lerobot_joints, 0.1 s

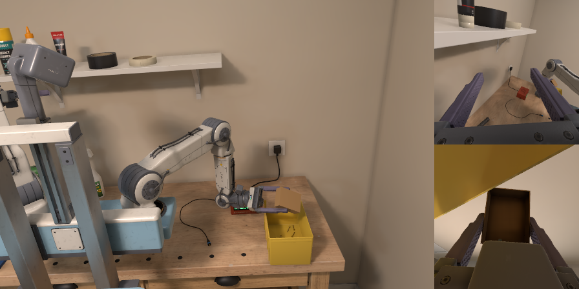R joints 45 73 109 69 -101 -141, 432 -652 201, -40 -90 17, 77 -22 60, 70. L joints 46 5 110 77 107 77, 622 214 604, 43 -90 -7, -87 -43 25, 80. Torso joints 868. Camera -597 -457 894, 91 3 -41, 1 -100 -7
{"right_j1.pos": 44.9, "right_j2.pos": 72.7, "right_j3.pos": 109.0, "right_j4.pos": 69.2, "right_j5.pos": -100.6, "right_j6.pos": -140.9, "right_grip.pos": 87, "left_j1.pos": 46.1, "left_j2.pos": 5.1, "left_j3.pos": 109.9, "left_j4.pos": 77.1, "left_j5.pos": 107.0, "left_j6.pos": 76.6, "left_grip.pos": 100, "t1.pos": 868.4}

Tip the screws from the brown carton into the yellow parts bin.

{"right_j1.pos": 44.9, "right_j2.pos": 72.7, "right_j3.pos": 109.0, "right_j4.pos": 69.2, "right_j5.pos": -100.5, "right_j6.pos": -140.9, "right_grip.pos": 85, "left_j1.pos": 46.1, "left_j2.pos": 5.1, "left_j3.pos": 109.9, "left_j4.pos": 77.1, "left_j5.pos": 107.0, "left_j6.pos": 76.6, "left_grip.pos": 100, "t1.pos": 868.5}
